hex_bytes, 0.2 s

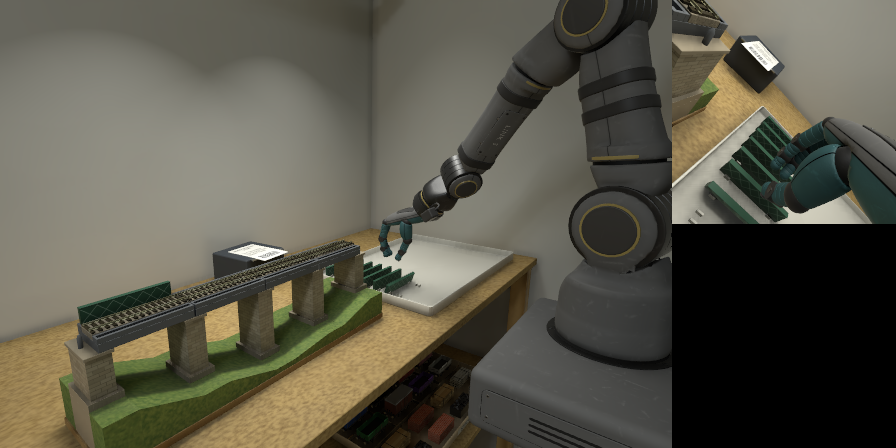R 117 256 825, -12 99 10, -75 -15 65, 14, tips 13 26 104, 18 53 105, 4 53 106. Base. Camera 1181, 0 23 97, 100 1 0

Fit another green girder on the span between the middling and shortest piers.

79B7AA8CF800800800D48800800800800800800800800800800800800
